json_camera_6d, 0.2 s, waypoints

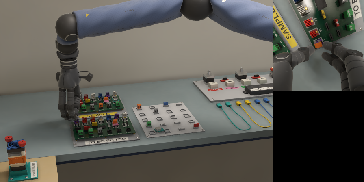R -233 81 1666, 3 94 35, -26 35 -90, 18, tips 0 -21 177, 15 19 178, -15 19 178. Base. Camera 774, -1 -92 -39
{"arm": {"position": [-0.233, 0.081, 1.666], "rotation": [0.966, 0.065, -0.252, -0.259, 0.346, -0.902], "gripper": 0.018, "thumb": [0.000, -0.021, 0.177], "index": [0.015, 0.019, 0.178], "middle": [-0.015, 0.019, 0.178]}, "base": [0.000, 0.000, 0.000]}

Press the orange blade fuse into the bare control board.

{"arm": {"position": [-0.232, 0.087, 1.669], "rotation": [0.966, 0.066, -0.251, -0.258, 0.347, -0.902], "gripper": 0.018, "thumb": [0.000, -0.021, 0.176], "index": [0.015, 0.019, 0.178], "middle": [-0.015, 0.019, 0.178]}, "base": [0.000, 0.000, 0.000]}
